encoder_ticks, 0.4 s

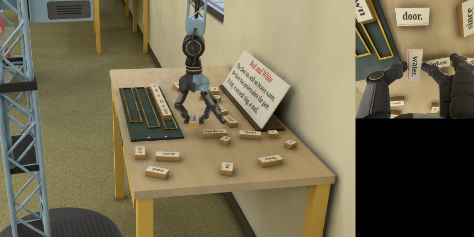R joints 20 63 0 119 4 -5 2, 530 -175 71, 4 -2 -100, 90 -43 5, 31, tips 0 -29 176, 30 95 176, 0 25 178, -30 108 170. Torso joints 786. Base. Camera -131 -1734 754, 33 87 -38, 94 -35 2
2278,2770,2048,3403,2089,1989,2069,31,0,-29,176,30,95,176,0,25,178,-30,108,170,786,0,0,2048

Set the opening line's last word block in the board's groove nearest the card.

2203,2777,2051,3517,2046,1867,2017,16,0,-20,173,30,94,177,0,11,173,-30,108,170,786,0,0,2048
